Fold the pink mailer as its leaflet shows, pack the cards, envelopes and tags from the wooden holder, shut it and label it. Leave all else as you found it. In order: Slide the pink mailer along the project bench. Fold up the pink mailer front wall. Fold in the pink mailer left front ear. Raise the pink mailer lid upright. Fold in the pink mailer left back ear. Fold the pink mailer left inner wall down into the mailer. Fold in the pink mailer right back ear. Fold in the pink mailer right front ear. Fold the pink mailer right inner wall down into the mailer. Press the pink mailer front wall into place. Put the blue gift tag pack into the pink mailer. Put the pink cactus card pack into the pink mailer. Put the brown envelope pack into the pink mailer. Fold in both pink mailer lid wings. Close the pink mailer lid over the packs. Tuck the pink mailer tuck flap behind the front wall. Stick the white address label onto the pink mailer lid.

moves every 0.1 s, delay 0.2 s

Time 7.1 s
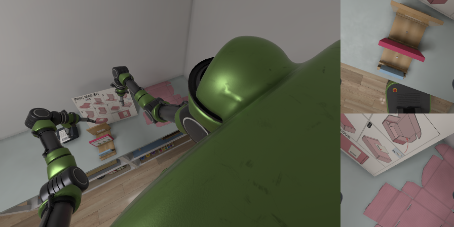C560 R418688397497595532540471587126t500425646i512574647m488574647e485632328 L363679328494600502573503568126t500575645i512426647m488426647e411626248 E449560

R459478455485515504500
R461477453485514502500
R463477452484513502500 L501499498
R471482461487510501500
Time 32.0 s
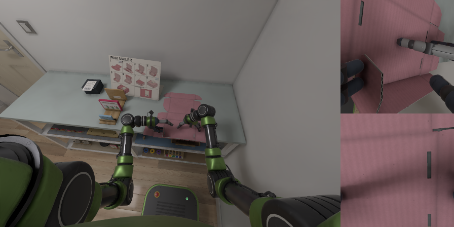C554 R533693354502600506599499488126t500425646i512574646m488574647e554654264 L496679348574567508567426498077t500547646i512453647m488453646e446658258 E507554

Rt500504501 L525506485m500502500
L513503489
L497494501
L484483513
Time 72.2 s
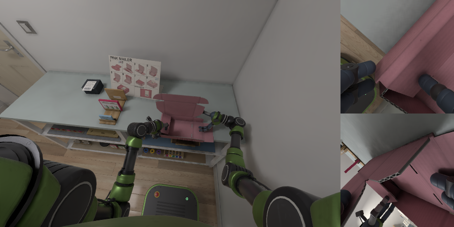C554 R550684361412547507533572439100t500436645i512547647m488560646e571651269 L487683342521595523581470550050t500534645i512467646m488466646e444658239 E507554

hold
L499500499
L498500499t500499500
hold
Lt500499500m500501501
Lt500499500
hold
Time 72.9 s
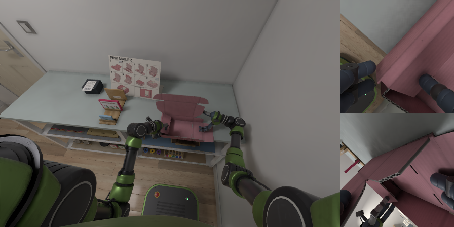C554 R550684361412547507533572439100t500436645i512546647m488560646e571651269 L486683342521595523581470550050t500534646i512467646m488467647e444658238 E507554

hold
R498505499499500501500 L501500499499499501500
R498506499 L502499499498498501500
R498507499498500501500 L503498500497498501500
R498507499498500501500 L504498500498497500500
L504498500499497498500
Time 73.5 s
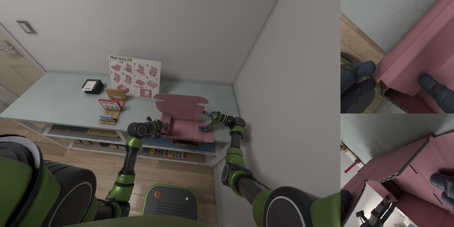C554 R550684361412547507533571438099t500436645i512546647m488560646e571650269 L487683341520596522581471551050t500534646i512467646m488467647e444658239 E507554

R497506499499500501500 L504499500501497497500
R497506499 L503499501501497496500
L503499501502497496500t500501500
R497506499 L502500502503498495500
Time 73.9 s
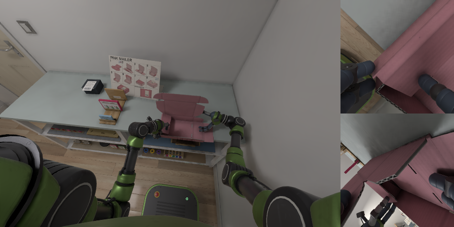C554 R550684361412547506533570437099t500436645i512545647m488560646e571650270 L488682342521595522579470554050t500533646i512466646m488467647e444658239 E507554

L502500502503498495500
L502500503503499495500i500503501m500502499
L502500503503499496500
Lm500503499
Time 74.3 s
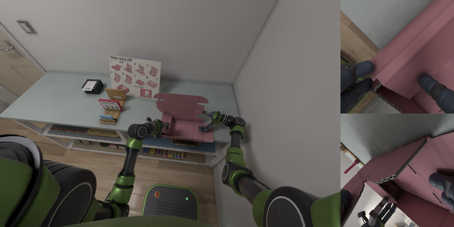C554 R550684361412547506533570437099t500436645i512545647m488560646e571650270 L489682342525593525575465556052t500534646i512465646m488465647e443658238 E507554

Li500505500
L501500501501499499500m500504500
Li500505499
Li500505499
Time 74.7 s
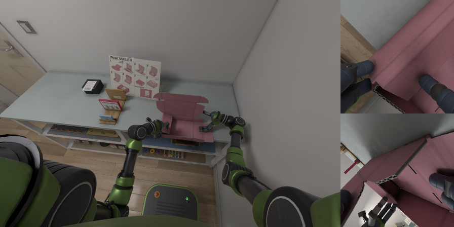C554 R550684361412547506533570437099t500436645i512545647m488560646e571650270 L489682343527592527574462555052t500534646i512465647m488465646e443658236 E507554

Li500506499m500504500
hold
L501500502500501500500m500504499
L502501503499501502500m500504499
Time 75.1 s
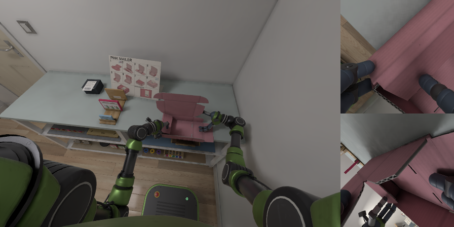C554 R550684361412547506533570437099t500436645i512545647m488560646e571650270 L489682343528592528574461556051t500534646i512466647m488466647e443658236 E507554

L503501504497500504500i500506499
L503502503494500507500m500504500
L504503503492500510500
L504504503491500511500
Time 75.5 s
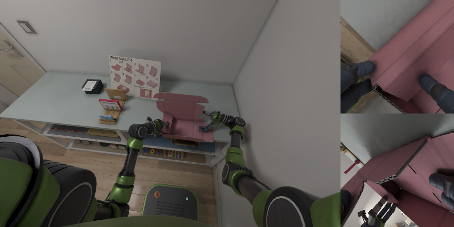C554 R550684361412547506533570437099t500436645i512545647m488560646e571650270 L490682344525593525575465556050t500534646i512466647m488467646e443658238 E507554

L504504503491500512500
L503505503491500511500
L503505503492500511500
L503505503492500511500
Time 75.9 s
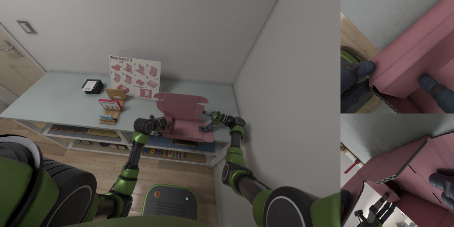C554 R550684361412547506533570437099t500436645i512545647m488560646e571650270 L490683344514598517578479559050t500534646i512467647m488467646e445659246 E507554

L502504502
L502503501497500504500m500502500
hold
hold
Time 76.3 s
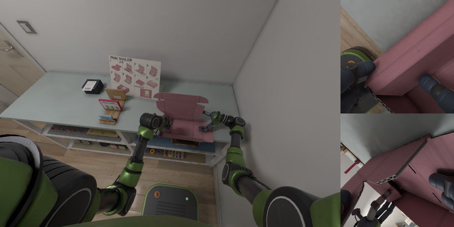C554 R550684361412547506533570437099t500436645i512545647m488560646e571650270 L490685345501600508580495560050t500534646i512467646m488468646e447659253 E507554

hold
L501505501497500503500
L501508501495500506500
L502511502493500508500m500501500
L502511501494500508500
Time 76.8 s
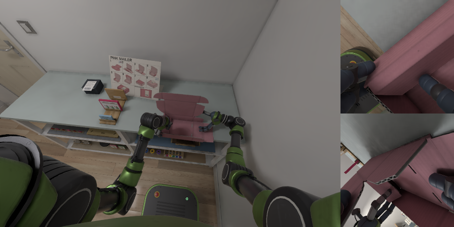C554 R550684361412547506533570437099t500436645i512545647m488560646e571650270 L491685345499600507580496560050t500534646i512467646m488468647e448659254 E507554

L502508501495500506500
Li500506500
hold
Lt500499500
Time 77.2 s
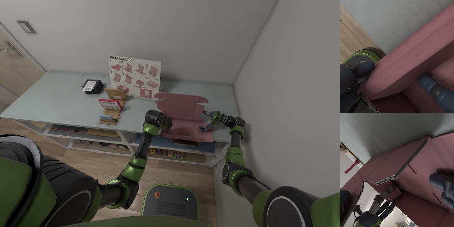C554 R550684361412547506533570437099t500436645i512545647m488560646e571650270 L491688345490599499580508560050t500534646i512467646m488467647e450658259 E507554

hold
Lt500490500
Lt500481501
hold
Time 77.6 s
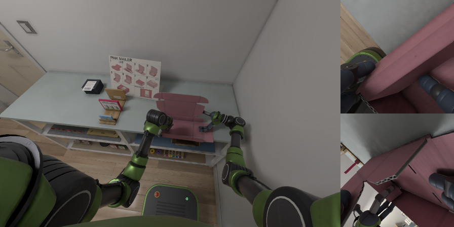C554 R550684361412547506533570437099t500436645i512545647m488560646e571650270 L491688345489599498580510560050t500534646i512466647m488467647e451658260 E507554

Lt500492501
Lt500502501i499506500m501501500
Lt500505501i498505500m502500500
Lt500505501i498504500m502499500
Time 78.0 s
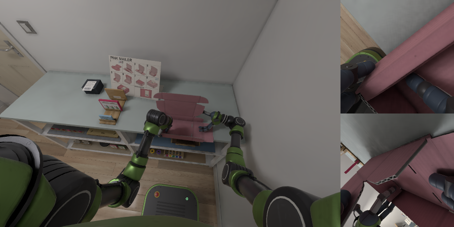C554 R550684361412547506533570437099t500436645i512545647m488560646e571650270 L491688345489599498580510560035t500519647i512466647m488467647e451658260 E507554

hold
hold
Lt500498500
Lt500492500
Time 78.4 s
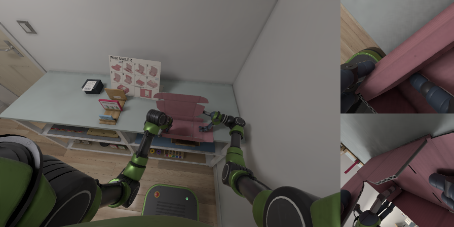C554 R550684361412547506533570437099t500436645i512545647m488560646e571650270 L491688345489599498580510560041t500524648i512466647m488466647e451658260 E507554

Lt500491499
hold
Lt500497500
Lt500500501
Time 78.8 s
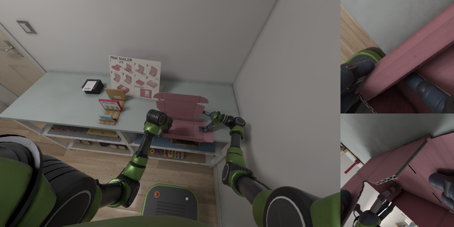C554 R550684361412547506533570437099t500436645i512545647m488560646e571650270 L491688345489599498580510560035t500518648i512466647m488466647e450658260 E507554

hold
Lt500481492
Lt500475488
Lt500480490
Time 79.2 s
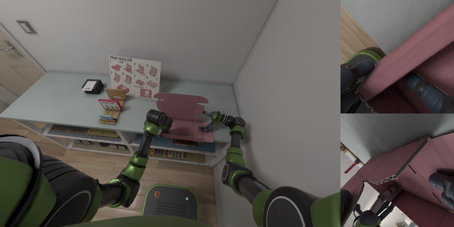C554 R550684361412547506533570437099t500436645i512545647m488560646e571650270 L491688345489599498580510560035t500518649i512466647m488466647e450658260 E507554

Lt500495497i499505500m501501500
Lt500503502i498504500m502499500
Lt500506503i497503500m502498500
Lt500506503i497502500m502497500
Lt500502501
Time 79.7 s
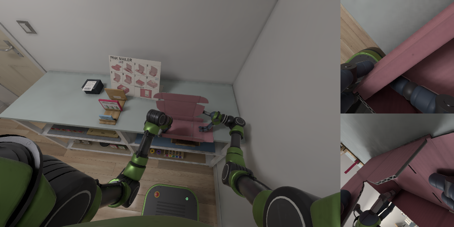C554 R550684361412547506533570437099t500436645i512545647m488560646e571650270 L491688345489599498580510560018t500500641i512465647m488465647e450658260 E507554

Lt500499500m500499500
Lt500498499
hold
Li501503500
Li501503500
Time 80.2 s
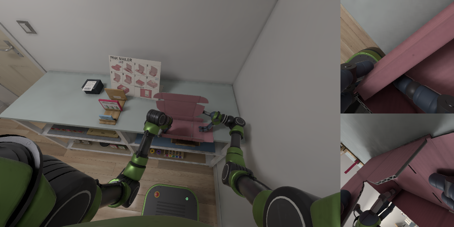C554 R550684361412547506533570437099t500436645i512545647m488560646e571650270 L491688345489599498580510560023t500504643i512464647m488463647e450658260 E507554

hold
L500501499501500499500
L500500499502500497500
L499499499503500495500
L499499499504500495500
L499499500504500495500
hold
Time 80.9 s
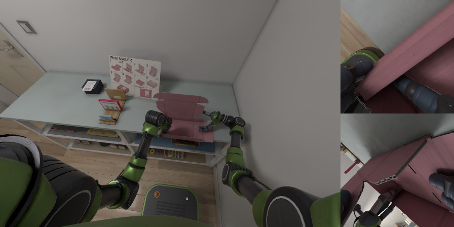C554 R550684361412547506533570437099t500436645i512545647m488560646e571650270 L491688345492600501580506560023t500504643i512464647m488463647e450658259 E507554

L500500500
L500500500501500499500
hold
hold
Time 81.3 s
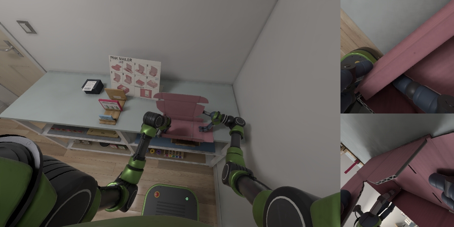C554 R550684361412547506533570437099t500436645i512545647m488560646e571650270 L491688345496600504580501560023t500504643i512464647m488462647e449658256 E507554

L497501498501501499500i500503500
L494502496502503498500i500501500
L492503494502504498500t500501500i500499500m500499500
L491504494503505498500t500502500i500498500m500498500
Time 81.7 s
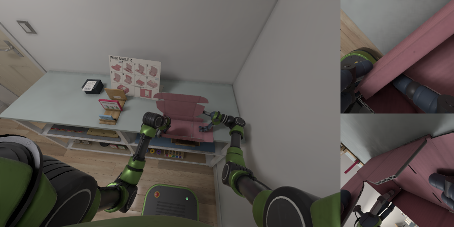C554 R550684361412547506533570437099t500436645i512545647m488560646e571650270 L490688345496600505581500559024t500504643i512464647m488462647e448658256 E507554

L492504496504508498500t500503500i500496500m500496500
L493504498505511498500t500503500i500495500m500495500
L495504500507514499500t500518501i500491500m500491500
L496504502508517499500t500530501i500495500m500495500
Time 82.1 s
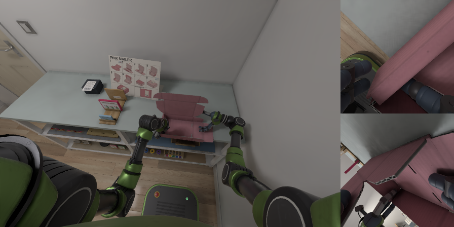C554 R550684361412547506533570437099t500436645i512544647m488560646e571650270 L488689343500600509585496553030t500508643i512462647m488460647e446659252 E507554

L497504502508518499500t500532500i500500499m500499500
L497503502508519499500t500524499i500504500m500504500
L498503502509518500500t500515499i500506500m500506500
L497502501509518500500t500507499i500507500m500507500
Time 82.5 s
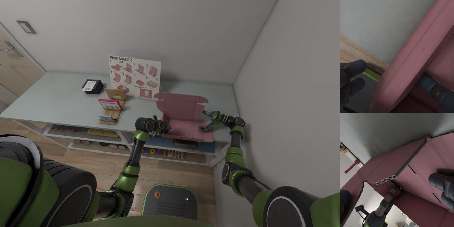C554 R550684361412547506533570437099t500436645i512545647m488560646e571650270 L487690344503598517593491534065t500538645i512457647m488455647e446659248 E507554

L497502501509518501500t500501500i500507500m500507500
L497502501509517501500t500496501m500507500
L498501501506512501500t500493501i500503500
Lt500491501
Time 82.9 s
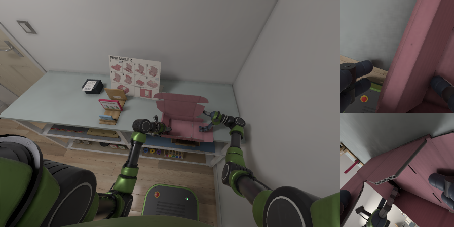C554 R550684361412547506533570437099t500436645i512545647m488560646e571650270 L486691345508596527599489512067t500548644i512465647m488463647e445659246 E507554

Lt500491501
Lt500491501m500501500
L499500500500500500500t500491501
Lt500492500
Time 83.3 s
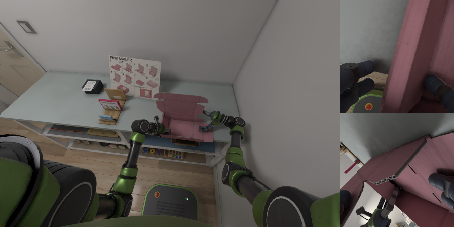C554 R550684361412547506533570437099t500436645i512545647m488560646e571650270 L486691345510595530599489504057t500540645i512466647m488466647e445659246 E507554

Lt500493500
Lt500499500i500505500m500505500
L500500500501502500500t500501500
L500500501501503501500i500506500m500505500
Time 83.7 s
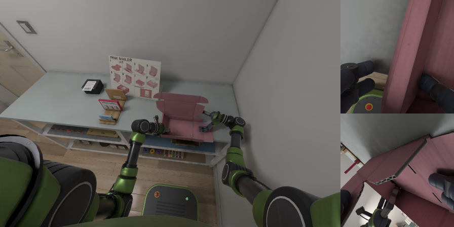C554 R550684361412547506533570437099t500436645i512544647m488560646e571650270 L486691345510595530599489504051t500534646i512466647m488467647e445659246 E507554

L500500501502503501500i500506500m500505500
L500500501501503501500i500506500m500505500
L499500501i500506500m500505500
L499500501501502500500i500506500m500505500
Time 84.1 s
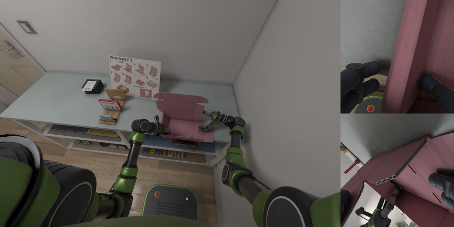C554 R550684361412547506533570437099t500436645i512545647m488560646e571650270 L486691346510595531599490500046t500536646i512473647m488473647e445659246 E507554

L498500500i500506500m500505500
L498500500i500506500m500505500
L498500500500500501500i500506500m500505500
L498500500500499502500i500506500m500505500
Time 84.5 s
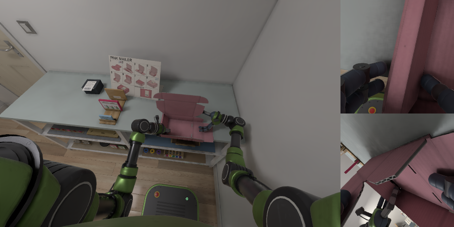C554 R550684361412547506533570437099t500436645i512545647m488560646e571650270 L486691346510594532599490498040t500536646i512479647m488478647e445659246 E507554

L499500500500499503500i500506500m500505500
L499500500501498504500i500506500m500503500
L500500500501498506500t500498499i500502499m500502499
L500500500501498506500t500483496i500511495m500511495
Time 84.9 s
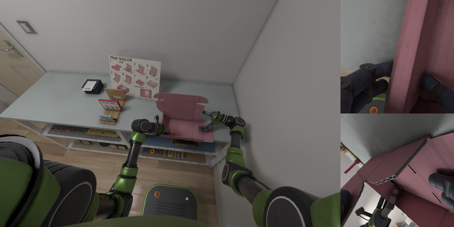C554 R550684361412547506533570437099t500436645i512545647m488560646e571650270 L485691346508595532600492499035t500537646i512486647m488483647e445659246 E507554

Lt500470491i500520490m500521491
Lt500465486i500525486m500526487
Lt500476490i500523487m500524488
Lt500479491i500525488m500526488
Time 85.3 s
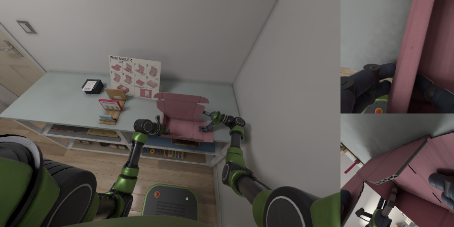C554 R550684361412547506533570436099t500436645i512545647m488560646e571650270 L485691346501594533600498501014t500522643i512492645m488489645e445659246 E507554

hold
hold
L503500500
L502502500t500478490
R497504499 L502503500
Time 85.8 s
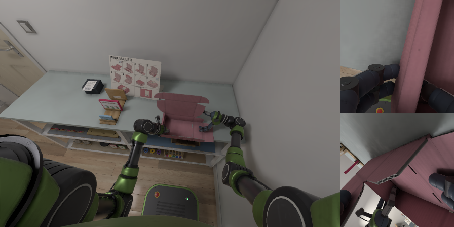C554 R551684361412547506533570437099t500436645i512545647m488560646e572650270 L484691346501594533600499501009t500520642i512496644m488492644e445659246 E507554

R497501500 L501503500
R498496500
R501492500
R509490500
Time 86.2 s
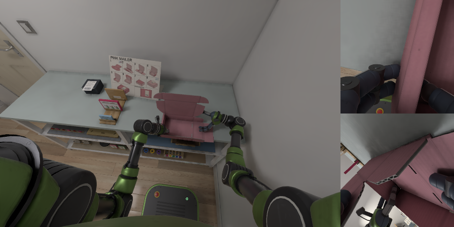C554 R550684361412547506533570437099t500436645i512545647m488560646e571650270 L484692346501594533600499501008t500520642i512496644m488493644e445659246 E507554

R518490501 L501501499
R529490501
R532491501t500496500i500507500m500504500 Li500519489
R523494500t500494500i500509500m500508500
